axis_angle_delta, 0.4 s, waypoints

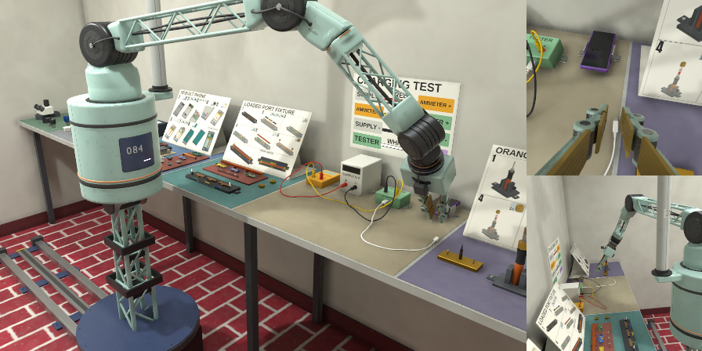R 969 496 93, -5 57 -82, 100 4 -3, 24. Base. Camera 1480 -757 670, -66 67 -34, 71 70 -1

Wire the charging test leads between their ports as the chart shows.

position: 0.8 0.0 -0.5; rotation: 0.25 -0.78 -0.57 1.8
base: 0.0 0.0 0.0
